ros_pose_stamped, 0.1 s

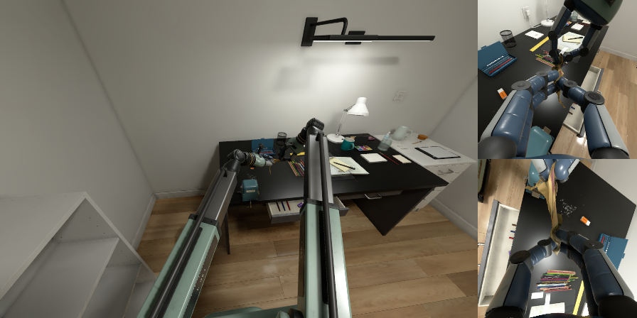R 739 -336 1004, 26 38 -89, 87 31 39, 0, tips 0 -7 146, 12 5 148, -12 6 147. L 699 -252 1025, 43 -79 -44, -88 -48 0, 0, tips 0 7 147, 12 -5 148, -12 -5 147. Camera 47 -11 1535, 80 -9 -60, -11 -99 0
right_pose: {position: {x: 0.7387, y: -0.3360, z: 1.0037}, orientation: {x: 0.539, y: 0.808, z: 0.236, w: 0.005}}
right_gripper: {position: 0.0000}
right_thumb: {thumb_x: 0.0000, thumb_y: -0.0067, thumb_z: 0.1464}
right_index: {index_x: 0.0115, index_y: 0.0053, index_z: 0.1476}
right_middle: {middle_x: -0.0115, middle_y: 0.0056, middle_z: 0.1474}
left_pose: {position: {x: 0.6992, y: -0.2518, z: 1.0246}, orientation: {x: 0.729, y: -0.432, z: 0.457, w: 0.269}}
left_gripper: {position: 0.0000}
left_thumb: {thumb_x: 0.0000, thumb_y: 0.0067, thumb_z: 0.1467}
left_index: {index_x: 0.0115, index_y: -0.0054, index_z: 0.1479}
left_middle: {middle_x: -0.0115, middle_y: -0.0055, middle_z: 0.1475}

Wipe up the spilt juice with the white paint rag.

right_thumb: {thumb_x: 0.0000, thumb_y: 0.0049, thumb_z: 0.1408}
right_index: {index_x: 0.0115, index_y: -0.0047, index_z: 0.1431}
right_middle: {middle_x: -0.0115, middle_y: -0.0031, middle_z: 0.1435}
left_pose: {position: {x: 0.6992, y: -0.2517, z: 1.0247}, orientation: {x: 0.729, y: -0.432, z: 0.457, w: 0.269}}
left_thumb: {thumb_x: 0.0000, thumb_y: -0.0058, thumb_z: 0.1408}
left_index: {index_x: 0.0115, index_y: 0.0055, index_z: 0.1430}
left_middle: {middle_x: -0.0115, middle_y: 0.0034, middle_z: 0.1435}
